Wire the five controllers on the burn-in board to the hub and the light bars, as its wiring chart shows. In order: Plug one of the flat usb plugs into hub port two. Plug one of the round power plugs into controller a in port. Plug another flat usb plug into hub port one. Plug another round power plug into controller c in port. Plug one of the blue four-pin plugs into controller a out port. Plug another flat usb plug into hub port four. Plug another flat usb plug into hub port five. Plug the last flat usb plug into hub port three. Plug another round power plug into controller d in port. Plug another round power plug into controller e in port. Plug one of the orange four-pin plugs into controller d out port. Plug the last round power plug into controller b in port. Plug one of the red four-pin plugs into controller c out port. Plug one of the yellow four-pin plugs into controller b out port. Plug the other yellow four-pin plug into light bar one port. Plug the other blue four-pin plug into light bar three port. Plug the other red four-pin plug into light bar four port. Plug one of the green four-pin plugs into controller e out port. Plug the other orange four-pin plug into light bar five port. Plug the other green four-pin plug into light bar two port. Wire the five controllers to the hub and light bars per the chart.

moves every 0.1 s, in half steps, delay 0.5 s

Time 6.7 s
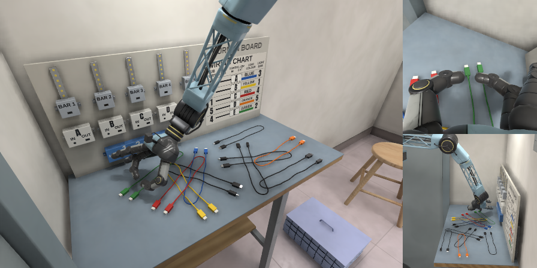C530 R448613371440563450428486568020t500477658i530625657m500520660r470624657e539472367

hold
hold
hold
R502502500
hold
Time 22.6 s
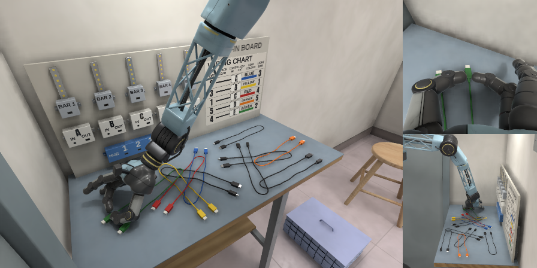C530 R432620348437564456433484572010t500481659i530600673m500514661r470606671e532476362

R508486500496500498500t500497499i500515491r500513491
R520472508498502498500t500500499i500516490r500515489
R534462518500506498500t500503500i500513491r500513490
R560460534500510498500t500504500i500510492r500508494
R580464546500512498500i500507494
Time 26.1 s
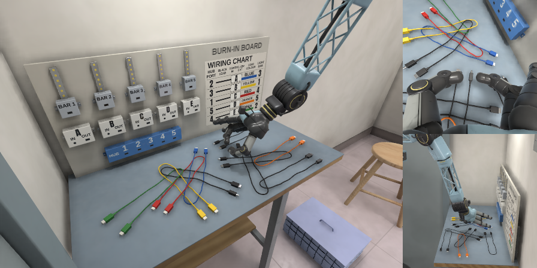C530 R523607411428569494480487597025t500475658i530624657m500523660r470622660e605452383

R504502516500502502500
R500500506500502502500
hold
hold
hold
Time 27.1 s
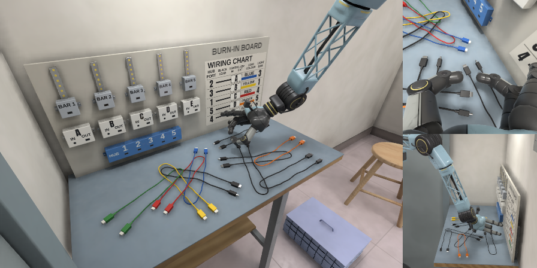C530 R528611433422563501490486598025t500474658i530624657m500523660r470622660e607465383

R488524500500494500500
R494520500
R496516500
R498508500
R500504500
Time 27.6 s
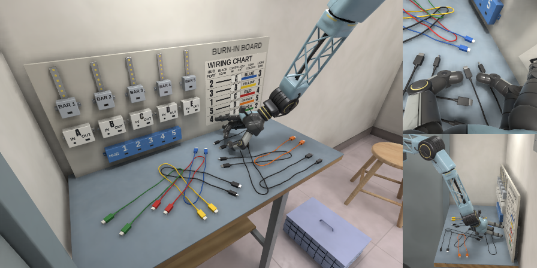C530 R524616433422563495482485597025t500474658i530624657m500523660r470622660e601472383

hold
hold
R500502500
R500504500
hold
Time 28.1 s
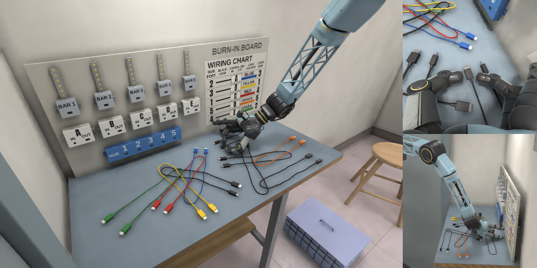C530 R522621433422563493479486597025t500474658i530624657m500523660r470622660e598478383

Rt500500501
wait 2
R502504502
Rt500502500m500498500r500503497
Rt500505500m500495500
hold
Rm500495500
Rt500503500m500495500
Rt500503500m500495500
Rt500504500m500495500
Rt500504500m500495500
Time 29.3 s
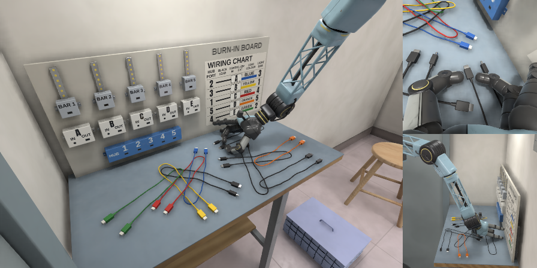C530 R522621433422563493479486597023t500476658i530624657m500521660r470622660e598479383

Rt500503498m500494497r500503497
Rt500511493i500495505m500482488r500500499
Rt500518488i500493506m500471479r500497503
Rt500520486i500493506m500468475r500493505
Rt500522486i500490508m500467475r500492506
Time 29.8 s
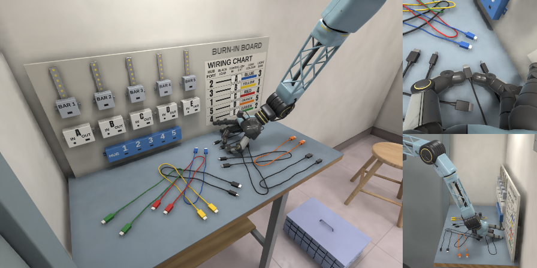C530 R523621433422563493479486597011t500480658i530624657m500514660r470621660e598479383

Rt500523485i500494505r500492506e510508500
Ri500495503r500492506e530510498
Rt500523484e540518498
Ri500497502r500492506e544520496
Ri500494504m500467476e544520494
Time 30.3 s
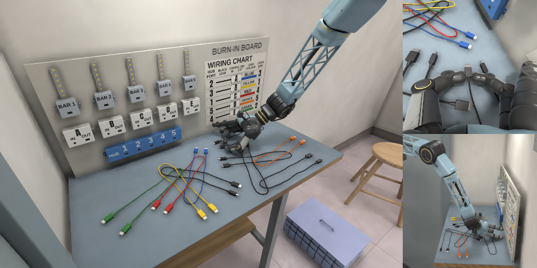C530 R523621433422563493479485597009t500481658i530616664m500513660r470619662e598479383

R500504498e540522494
Ri500497502r500492505e536526494
Re534524492
Re534528492
Rt500523483r500492505e534526490
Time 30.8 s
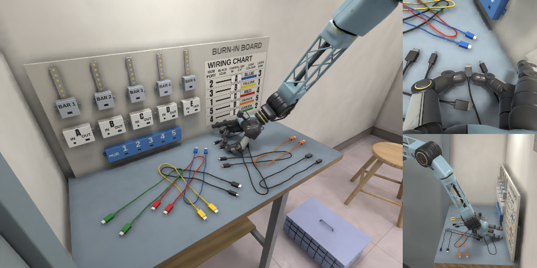C530 R523621433423563494479484597008t500481659i530608670m500513660r470616665e606481383

R500504498e528528492
Re526526490
Re524524490
Ri500501499r500492505e524528490
Re526528488
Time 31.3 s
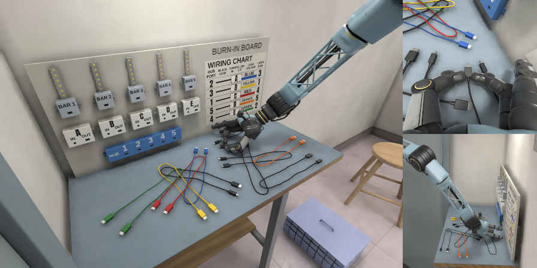C530 R523621433422563494479484596008t500481659i530604673m500512660r470614665e617486381

Ri500500499e522528488
R500502498i500497501m500468476r500492505e516522490
R500498498i500496502
R500492496i500494503r500492505
R502482496
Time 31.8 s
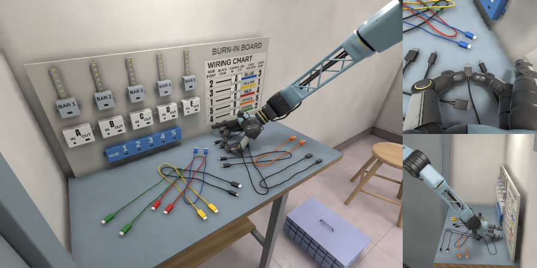C530 R523621433423563494479484596008t500481659i530604673m500512660r470613666e626491378

R496476494498502500500i500495502r500492505
R488472488498504500500t500522484i500496502m500470478r500492505
R472470476498506500500t500519487i500494503m500474483r500491504
R452468460498508500500t500516489i500492503m500479487r500491504
R438468450500510500500t500513491i500495502m500483490r500493503
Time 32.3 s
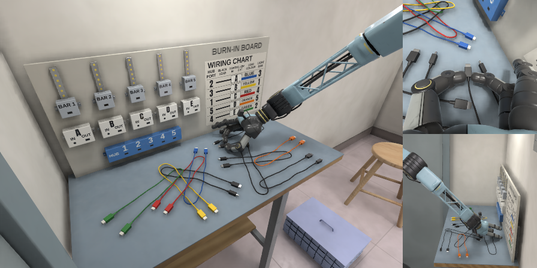C530 R523620433423563493479484597008t500481659i530600674m500512660r470608669e630495377

R430468442500512500500i500498500r500495502
R426468438500512500500t500512492i500502499m500484491r500498501
R424466440500512500500t500513491i500503499m500482489
R424470440500514500500t500512492i500503499m500484490r500501499
R424474440500516502500i500502499r500501499
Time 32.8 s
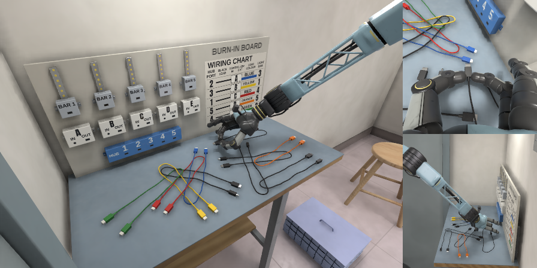C530 R515612427422563497484486598008t500481659i530591678m500512660r470595676e633487378

R422480440500520502500r500502499
R420486440500524500500
R418490440500526500500t500514491i500501500m500481488
R416494440502528502500t500516489m500477485
R416496442502530502500t500518488i500501500m500474482e460592484
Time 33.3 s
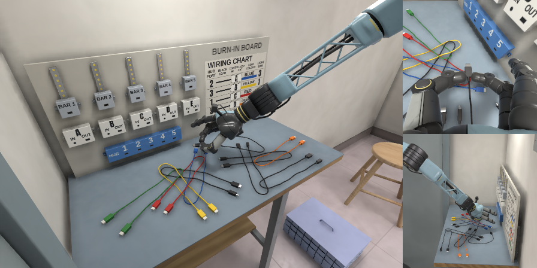C530 R495604411423563506497486599008t500481658i530593677m500513661r470592677e631483379

R416496442500530500500t500520486m500471479e448592482
R414494442500530500500t500522485m500469476e426570488
R416496442502530500500t500523484m500467475e404546494
R418496444502528502500e388520500
R422496448502526502500e388520494
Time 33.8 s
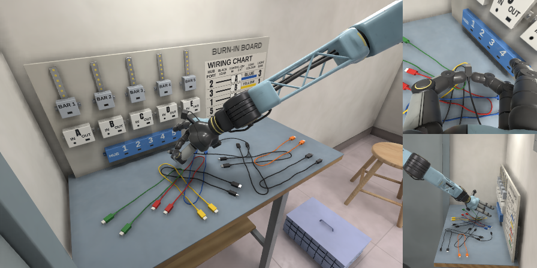C530 R474601395426563524519486597008t500481658i530594677m500513661r470595676e625495378

R428496452502526500500e384510492
R430496452500524500500e382504488
R430496454500524500500
R434498462500526500500e392516474
R442498470500528500500e388500474
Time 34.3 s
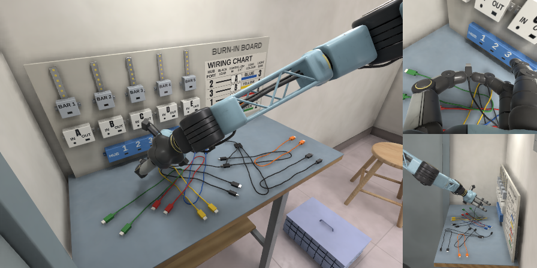C530 R452600381435563542544486589008t500482659i530595676m500513661r470595676e603509376

R464498498500530500500e414494478
R496502532500530500500
R526506566498530502500
R542508586496530502500t500521485i500499500m500469476r500499500e506486508
R548510592496530502500t500518487i500498501m500473481r500498501e506472514
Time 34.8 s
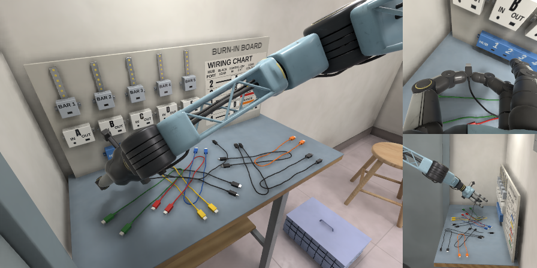C530 R434599369446563556563487576008t500482659i530595676m500513661r470595676e574513371

R548510592498528500500t500519486i500499500m500471478r500499501e510484510
R540516582498524500500t500521484m500468475e512504502
R526520570498518502500t500521485m500469476e506510498
R508526552498512500500t500521484m500468475e494514492
R496528538t500522484i500501500m500467474r500501499
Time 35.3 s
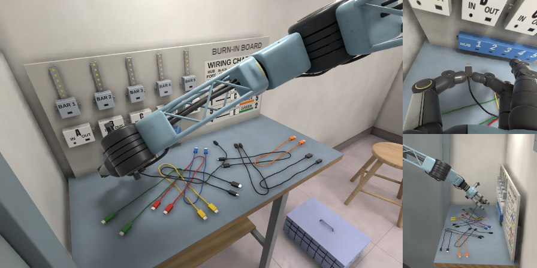C530 R438600384463564567582489556008t500482659i530594677m500513661r470594676e565511369

R490524526500502500500
R492516518
R494508510
R498504504t500519486i500498501m500471478r500498501
Rt500516489i500494502m500475483r500493503
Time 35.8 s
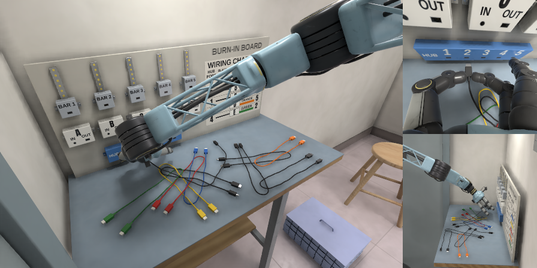C530 R444606403475566571591490541008t500482659i530593677m500513661r470593677e566511370

R500500500t500513491m500480487
Rt500511493i500497501m500483490r500497501
Ri500502499r500502499
hold
R498500500498496502500i500504499m500483489r500504498
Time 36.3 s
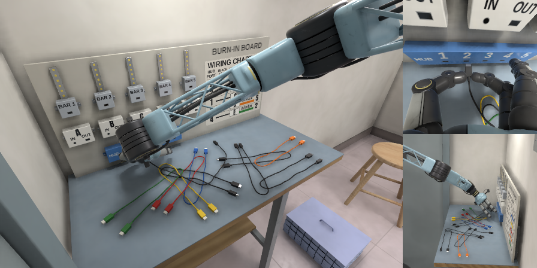C530 R443609406475565571591490541008t500482659i530594677m500513661r470594677e564513368

R496500502496490508500
R496498506496490508500
R498498508t500512492i500501499m500481488r500502500
R496500508t500511492m500482488r500501500
R496500506t500511493m500483489
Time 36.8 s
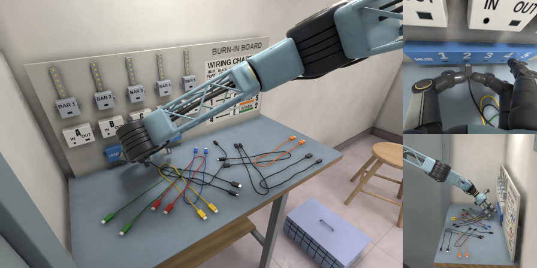C530 R443609406474565571591491541008t500482659i530591678m500513661r470591678e564513368

R496498508502502500500
R496498508502506498500
R496500506502506496500m500481488r500501500
Rt500514491m500478485
Rt500516489m500475482
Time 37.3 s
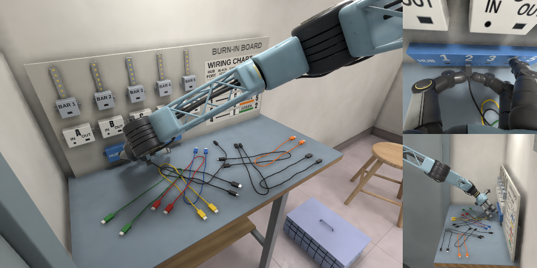C530 R442609408468566568589495546008t500482659i530594677m500513661r470594676e567512369

Rt500518488m500472479
Rt500521486m500468475
R498500508t500522485m500466473
R498500514
R498500518
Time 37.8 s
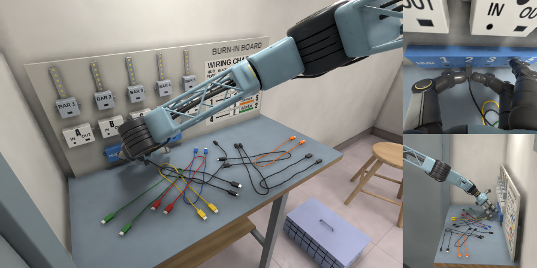C530 R441609408472566570590493543008t500482658i530594676m500513661r470595676e564512368

R496500518502502498500
R494500520502504498500
R494500520504506496500
R496498518504504494500
R498498516504504494500
R500498514504504496500
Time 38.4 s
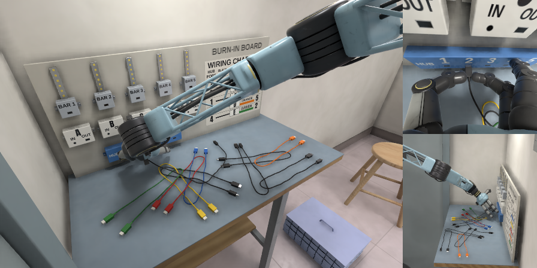C530 R441609409472566570590493543008t500482658i530594676m500513661r470595677e563512368

hold
R500500516
hold
hold
R498498516500504500500
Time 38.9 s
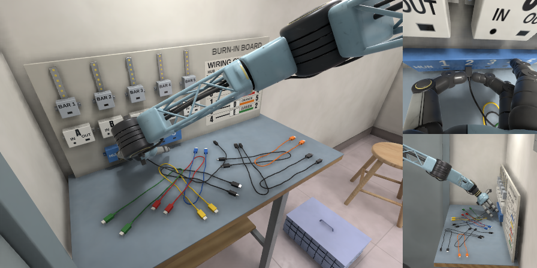C530 R440609410477565572591489539008t500482658i530595676m500513661r470595677e559512367

R498498518500508500500
R498500518502510500500
hold
hold
R498500508
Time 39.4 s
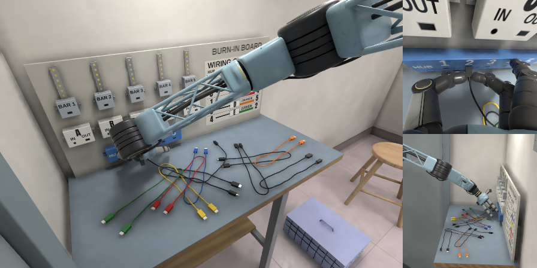C530 R440609410478565573591488539008t500482658i530595676m500514661r470595677e558512366

R500500500t500516490m500472480e492494500
R500500500t500506497m500489494e494490502
Rt500499500m500500499
Rm500501500
Rt500499500
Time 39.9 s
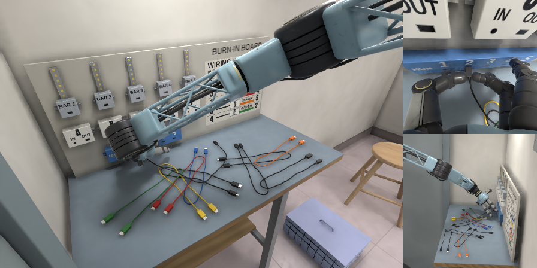C530 R440610410481565574593487535008t500482657i530595676m500514662r470595677e556513365

Rt500498500m500502500
Rt500496500m500504500
Ri500511494m500505499r500511494
Rt500499500i500520489r500517491
Ri500520488m500501499r500517490
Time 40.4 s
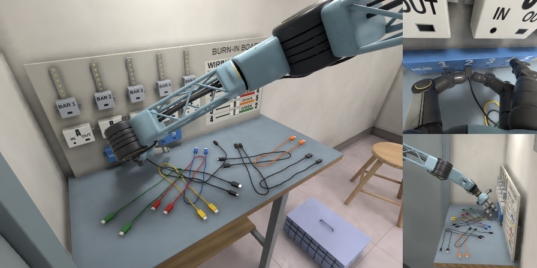C530 R440610410481564574593487534008t500482658i530595676m500514662r470595677e555511365

R500498498i500515490m500501499r500516489
R504492494t500498500i500512491m500502499r500512490
R508484488r500511491
R516474484i500506495
R524470484r500504497
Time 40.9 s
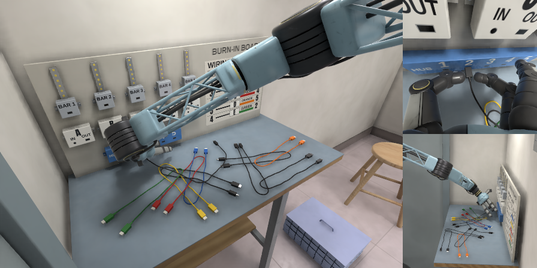C530 R440610410482564574593487534017t500479657i530608669m500519661r470607670e555511365

R542474492500502498500
R562482506500506498500e550494520
R582496520500508500500
R598508532502510500500
R606512542502512500500
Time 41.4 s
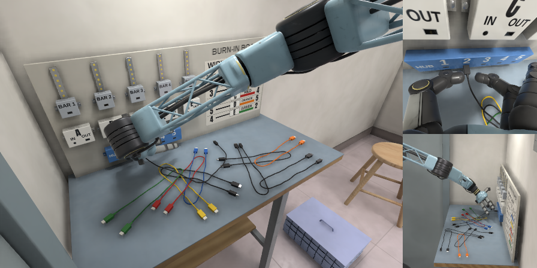C530 R442605407481564574593487534020t500477657i530623658m500520660r470623658e557510367

R608514544502512498500e582500516
R610516544502512498500e584504512
R610516542502512498500e582504508
R610516542502512498500e580500506
R608516542500512500500e580498504
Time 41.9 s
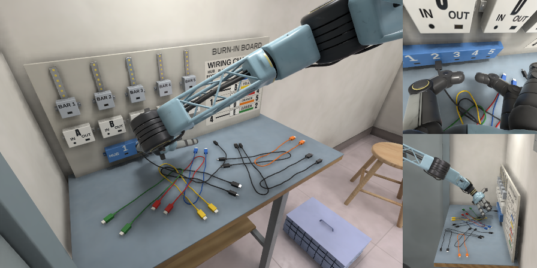C530 R460603410485564575595487529020t500477657i530624657m500521660r470624657e572507373

R604514542500510500500e576498502
R596512538502510498500
R576510530502508498500
R554508522500506500500
R530504512500504500500
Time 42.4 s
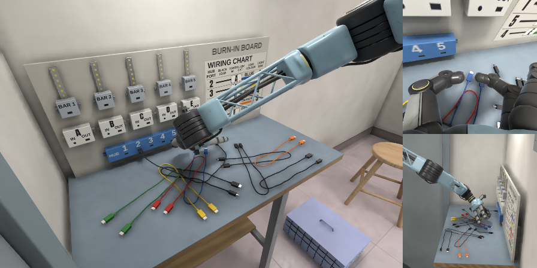C530 R489607422494563577597486519020t500477657i530624657m500521660r470624657e594508376

R514502506
hold
hold
hold
R500506506
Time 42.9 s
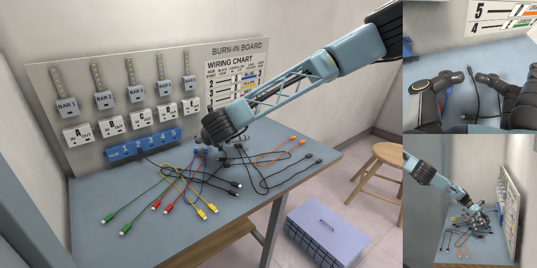C530 R512610431500562578598486512020t500477657i530624657m500521660r470624657e610506376

R500514512500502500500
R500524518500504500500
R498530520500504500500
R498532520500504500500
R500528516
R500522510
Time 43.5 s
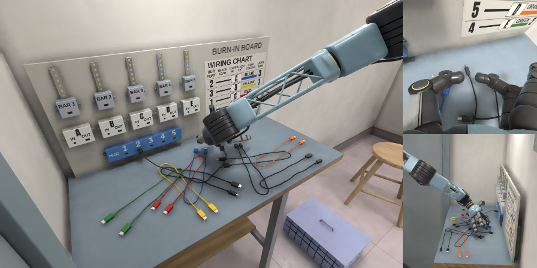C530 R513611432501562578598485511020t500477657i530624657m500521660r470624657e611506376

R500516506e486498502
R500512502e480488506
R500510502e482486506
R500506502
hold
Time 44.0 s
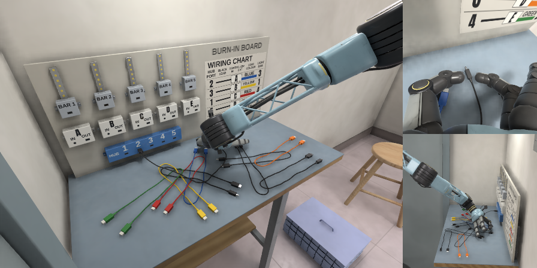C530 R513619437503562578599485508020t500477657i530624657m500521660r470624657e606511375

R500502500t500500501
hold
hold
hold
R502502498t500502500m500498500
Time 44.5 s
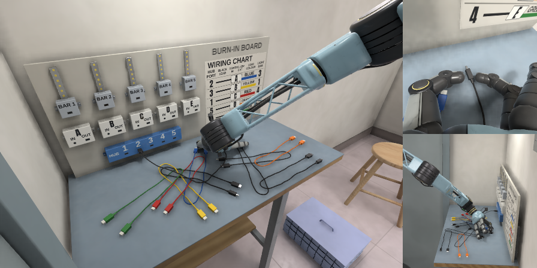C530 R513622438503562578599485508020t500477657i530624657m500521660r470625657e603509376

Rt500505500m500495500
hold
R500502500500502500500t500504500m500495500
Rt500504500m500495500
R500502500500500500500m500495500
Rt500504500m500501500
Rt500506495i500497503m500489493r500497503
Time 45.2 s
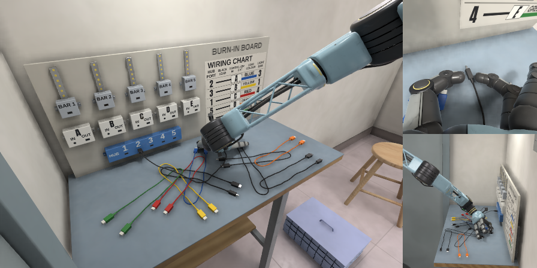C530 R513622438503563578599485508017t500479658i530624657m500519660r470625657e603509376

Rt500514490i500493506m500477484r500493506
Rt500519486i500493506m500468476
R500500500i500492506m500470479r500492506
R498498498t500521485i500492506m500469478r500492506
R498492498i500492506r500492506
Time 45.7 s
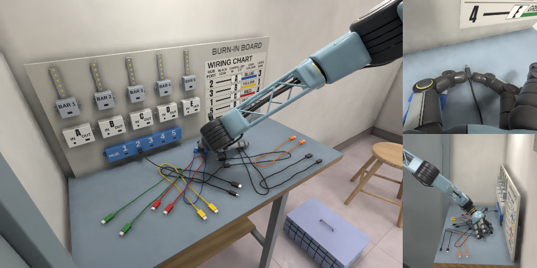C530 R513622438504563578599485508007t500483659i530624657m500514660r470625657e603509376

R500484496i500492505r500492506
R502476496i500492505r500492505
R502464494t500519486i500492505m500473482r500492505
R502452490500498500500t500516489i500492505m500478486r500492505
R504434486500494500500t500513491i500492505m500483490r500492505
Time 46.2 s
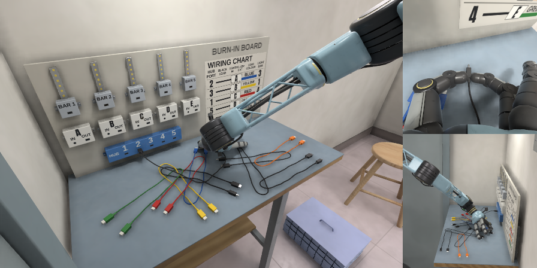C530 R513622438504563578598484507004t500484658i530615665m500511659r470619662e603509376

R506420482500492500500i500493504r500492505e534444514
R506410482500492500500t500515489i500497501m500480487r500491504e540440512
R504406480500492500500t500517488i500500499m500477485r500492504e540438510
R502406478500492500500t500519486i500501499m500474482
R498408474500492500500t500521484i500498500m500471479
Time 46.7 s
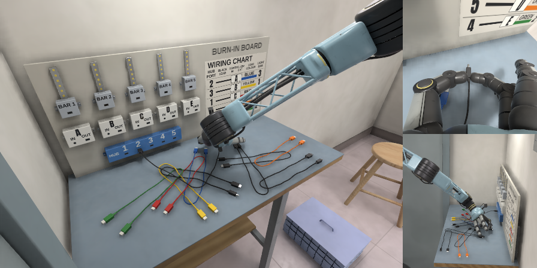C530 R514614436503563578599485508004t500484659i530603673m500511659r470607670e606503378

R486416470500492500500t500522483i500497501m500470477
R470426464500492498500e498456506
R452438458500492498500m500470478
R440446452500492500500
R432450448500494500500
